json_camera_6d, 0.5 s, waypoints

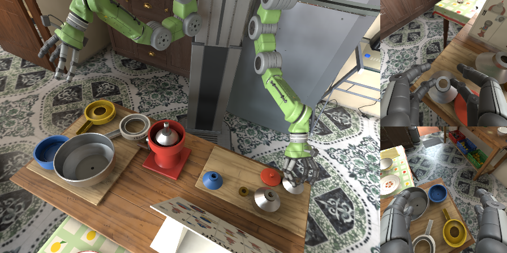R -450 -201 725, -57 80 21, -66 -59 46, 126, tips 18 -74 147, 18 74 147, -18 74 147, -18 -74 147. L 408 203 809, 7 100 7, -99 8 -14, 50, tips 18 33 147, 18 -33 147, -18 -21 149, -18 20 149. Base. Camera 807, 5 -65 -76
{"right": {"position": [-0.450, -0.201, 0.725], "rotation": [-0.491, -0.121, -0.863, -0.661, -0.593, 0.459], "gripper": 0.126, "thumb": [0.018, -0.074, 0.147], "index": [0.018, 0.074, 0.147], "middle": [-0.018, 0.074, 0.147], "ring": [-0.018, -0.074, 0.147]}, "left": {"position": [0.408, 0.203, 0.809], "rotation": [0.142, 0.064, -0.988, -0.988, 0.076, -0.138], "gripper": 0.050, "thumb": [0.018, 0.033, 0.147], "index": [0.018, -0.033, 0.147], "middle": [-0.018, -0.021, 0.149], "ring": [-0.018, 0.020, 0.149]}, "base": [0.000, 0.000, 0.000]}

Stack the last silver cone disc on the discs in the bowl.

{"right": {"position": [-0.451, -0.202, 0.726], "rotation": [-0.492, -0.121, -0.862, -0.661, -0.593, 0.460], "gripper": 0.126, "thumb": [0.018, -0.074, 0.147], "index": [0.018, 0.074, 0.147], "middle": [-0.018, 0.074, 0.147], "ring": [-0.018, -0.074, 0.147]}, "left": {"position": [0.257, 0.100, 0.747], "rotation": [-0.070, 0.053, -0.996, -0.986, -0.156, 0.061], "gripper": 0.051, "thumb": [0.018, 0.034, 0.147], "index": [0.018, -0.033, 0.147], "middle": [-0.018, -0.013, 0.147], "ring": [-0.018, 0.012, 0.147]}, "base": [0.000, 0.000, 0.000]}
